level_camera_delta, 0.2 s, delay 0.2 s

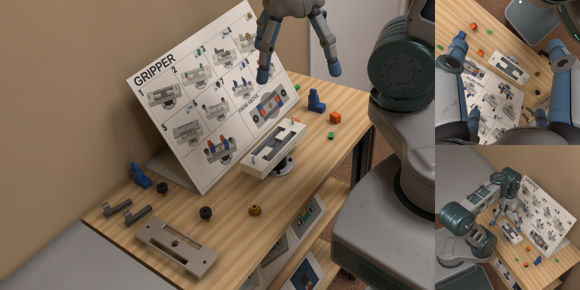R 89 443 779, 0 100 0, -73 0 -68, 160, tips 0 -93 158, 93 0 158, 0 93 158, -93 0 158. Base. Camera 722, -9 64 77, 99 14 0

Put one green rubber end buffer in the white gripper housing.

R512526508500494500472t500520500i481500500m500481500r519500500 B500500500
